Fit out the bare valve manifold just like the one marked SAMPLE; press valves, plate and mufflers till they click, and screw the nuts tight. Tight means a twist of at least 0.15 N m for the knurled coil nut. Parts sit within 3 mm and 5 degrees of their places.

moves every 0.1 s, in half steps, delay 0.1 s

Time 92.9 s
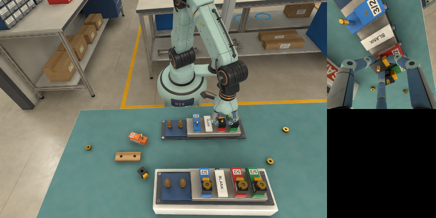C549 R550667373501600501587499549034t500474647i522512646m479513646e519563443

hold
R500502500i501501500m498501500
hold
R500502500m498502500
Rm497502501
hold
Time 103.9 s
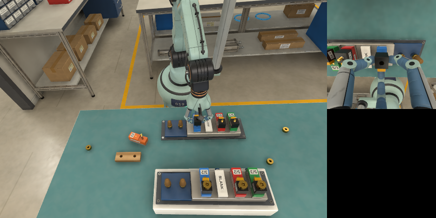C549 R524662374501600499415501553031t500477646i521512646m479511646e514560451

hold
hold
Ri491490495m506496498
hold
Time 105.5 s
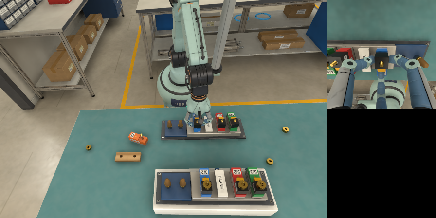C549 R524668374501600499415501553031t500477646i521512646m479511646e514561449

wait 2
Rt500506498i494493497m504498499
Rt500501500i499498500m501500500
Rt500498500i501501500m499501500
Rt500496500i503502500m497502500
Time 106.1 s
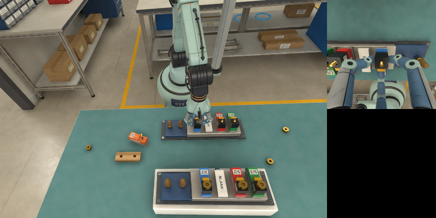C549 R524668374501600499415502553033t500476646i521513646m478511647e514561449

hold
Ri502500500
Rm499501500
Rt500499500i501500500m499501500
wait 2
R500498500m500501500
hold
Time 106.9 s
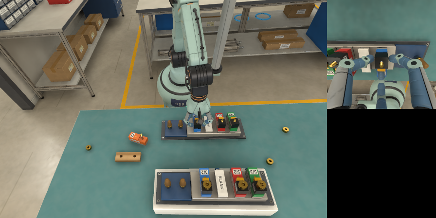C549 R524668374501600499415502553040t500472646i524514646m475514647e514561449

hold
R500482500
R496464500500498500500
R477448499496490500500
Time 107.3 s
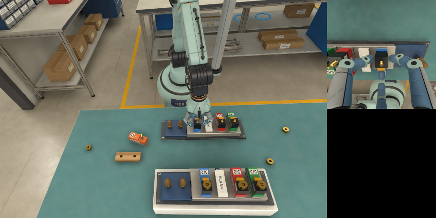C549 R524665374501600499415502552041t500472646i524514646m475514647e514560451

R453444497489482501500
R427458495479474504500
R407480494472468508500
R402496494469464514500t500503499i496498499m505497498
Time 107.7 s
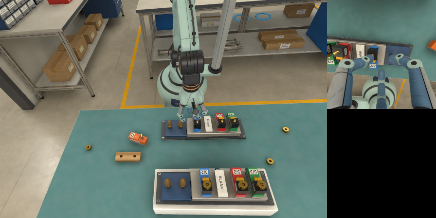C549 R512655373501599488408506538041t500472646i524514646m475514647e514558461

R404502493468462521500t500502500i498499500m502499500
R404506493472460528500t500503499i497498499m504498499
R406510492479458529500t500499501i501501501m499501501
R405512491491456530500t500502499i497498499m503498499
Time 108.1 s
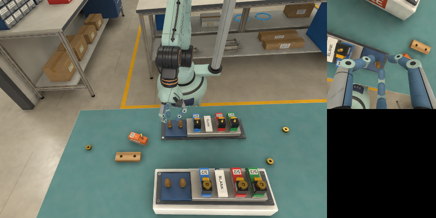C549 R491655370493594466400496509035t500474646i522513646m478513646e517558466

R405514491500456531500t500498501i501501501m499500501
R402516490505454531500t500500501
R405518491507454530500t500499501m498501501
R408518491508456529500
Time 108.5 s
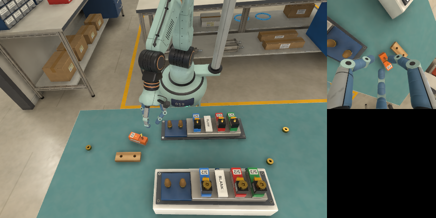C549 R473658369487592463405478479036t500473647i522513646m478513646e516558460

R408518491511456530500
R409518489513454529500
R409520489514454527500
R405520491514456527500
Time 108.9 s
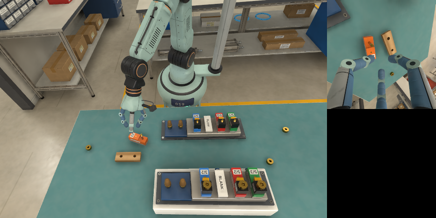C549 R453661367480591464424462447037t500473647i523513647m477513647e510561450

R405520491515456524500
R406522488521456519500
R406524488528458510500
R406524488531460500500
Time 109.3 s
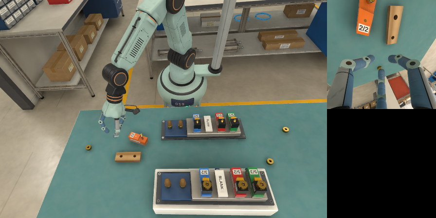C549 R432666364477592468453461421037t500473647i523513647m477513647e499565439

R408526487536462491500
R408530487536462486500
R408536487532464483500
R421540491523472484500
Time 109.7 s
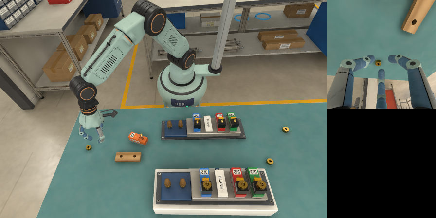C549 R412671362490599488479486403037t500473647i523513647m477513647e479579425

R438540494514478488500
R461536495508486494500
R482528496502494499500
R495516498501498502500
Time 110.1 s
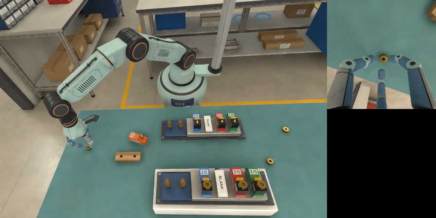C549 R399680361501600500495500400037t500473647i523513647m477513647e463598416

hold
hold
hold
R501500497
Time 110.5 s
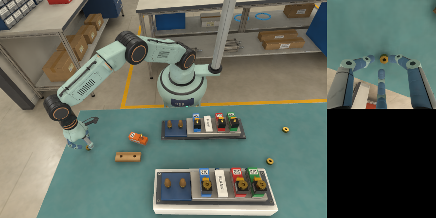C549 R398682361500600501496501400037t500473647i523513647m477513647e462599416

R504500495
R507502492498500501500
R507504492
R503506496
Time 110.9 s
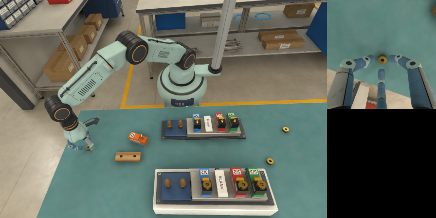C549 R399682360500600500496500400037t500473647i523513647m477513647e463599415

R502510499
R500512500
R500512500
R500510500
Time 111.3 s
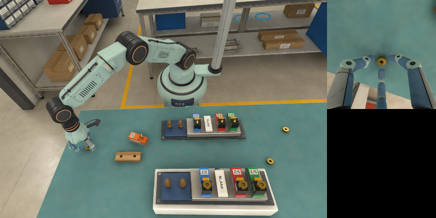C549 R399684360500600500496500400037t500473647i523513647m477513647e463599415

R500512500
R500512500
R500512500
R500512500
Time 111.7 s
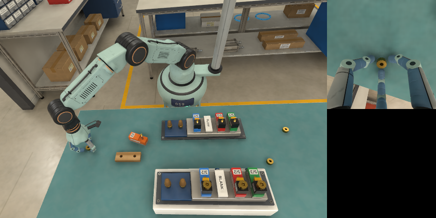C549 R399686360500600500496500400037t500473647i523513647m477513647e462600415

R500500500
hold
hold
hold
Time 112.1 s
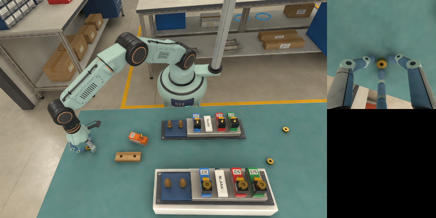C549 R399686360500600500496500400037t500473647i523514647m477513647e462600415

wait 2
Rt500505500i496497500m505497500
hold
Rt500506500i496497500m505497500
Rt500505500i496497500m505497500
Rt500505500i496497500m505497500
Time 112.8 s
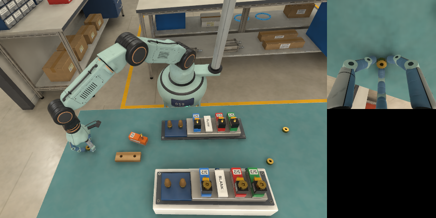C549 R399686360500600500496500400028t500478647i519511647m481511647e462600415

Rt500505500i495498500m505497500
Rt500501500i495498500m506497500
Rt500503498i496498498m505497497
Rt500507496i492495495m509495494
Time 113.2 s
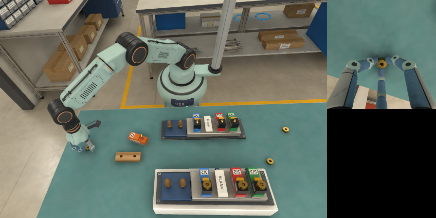C549 R399686360499600500496500400021t500481647i516510648m484509648e462600415

Rt500510495i489493493m513493492
Rm512493494
R500498500
hold
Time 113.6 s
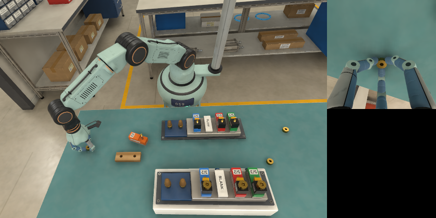C549 R399687360500600500496500400019t500483646i516509646m485509646e462600415

hold
hold
hold
R504484500500496500500
R512466501498490501500
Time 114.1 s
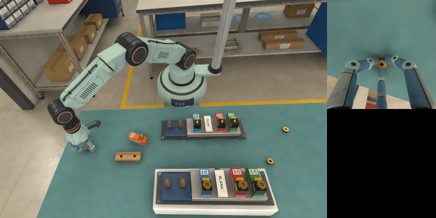C549 R399686360500600500497500400019t500483646i516509646m485509647e462600415

R531452504492482506500
R555446506487472514500
R574450509483464520500
R581458512480460526500
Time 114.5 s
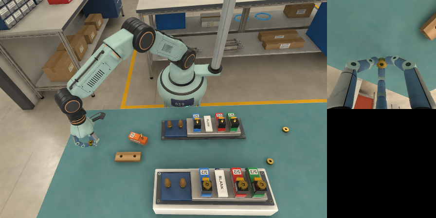C549 R408676360493599492514493401019t500483646i516509646m485509647e471588419

R582466511479456529500
R585468512482454530500
R585474512487452527500
R584476511492450524500
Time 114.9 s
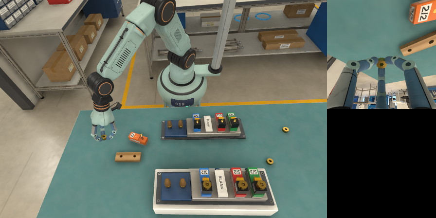C549 R425668362478594473548486413019t500483646i516509646m485509647e491570432

R584476511499448521500
R585478508508446516500
R583480509512446514500
R583480509512444514500
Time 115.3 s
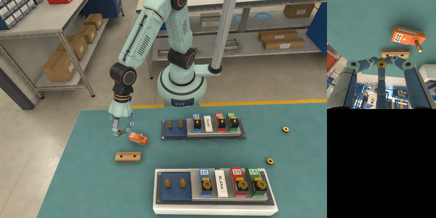C549 R444663364477590464579496439019t500483646i516509646m485509647e504563443

R581480508511444512500
R582482507512444514500
R582482507512444514500
R582484510509444513500
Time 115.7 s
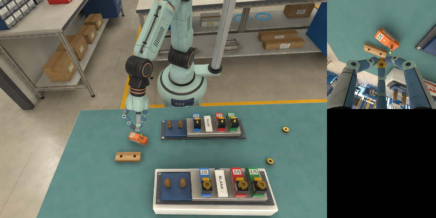C549 R464659366482591463598512482019t500483646i516509646m485509647e513559455

R582484510509444513500
R581484508509444513500
R584484506508444512500
R587486507510444511500
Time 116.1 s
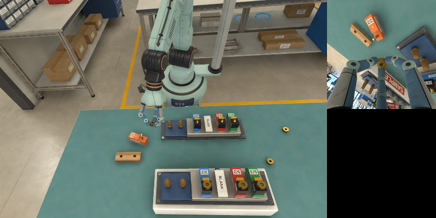C549 R480656367487592463596521520019t500483646i516509646m485509647e516558462

R585486508517446507500
R586486505524448503500
R585488503530452500500
R588490504534452500500
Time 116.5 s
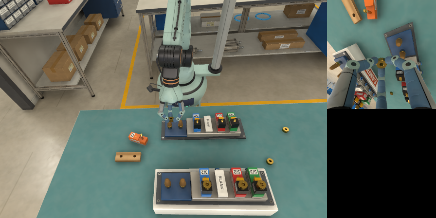C549 R501653370496597476576519563019t500483646i516509646m485509647e515558464

R590496505534454500500
R592500504531458500500
R583510504524464499500
R567520504515474499500
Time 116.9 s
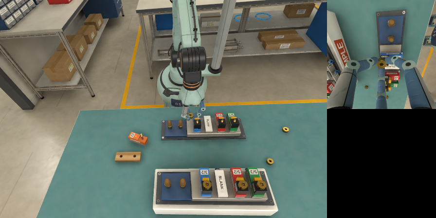C549 R518652371499600495554505584019t500483646i516509646m485509647e514559457

R540526504508484498500
R516526501504492498500
R504516500
hold
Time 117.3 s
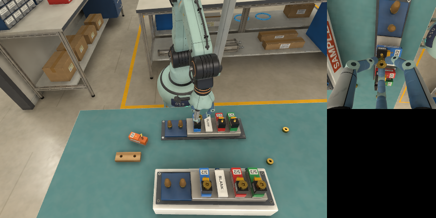C549 R526657372500600501544500590019t500483646i516509646m485509647e514560451

hold
hold
R497502499
R494506501
R492508502m510492494
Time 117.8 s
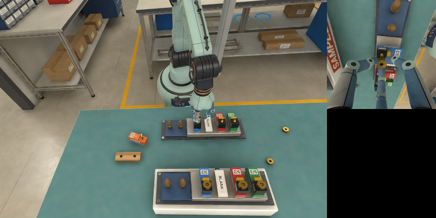C549 R526658372500600500545500590019t500483646i516509646m485509647e514560450

R492508502
R494508501
R497510499
R499510498
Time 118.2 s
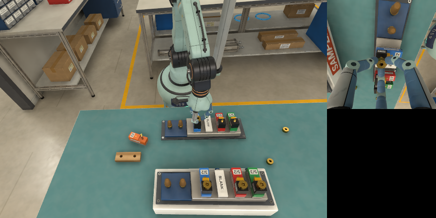C549 R524660372500600500545500590019t500482646i516509646m485508647e514560450

R500510500
R500510500
R500508500
Rt500508497i490493495m511494495
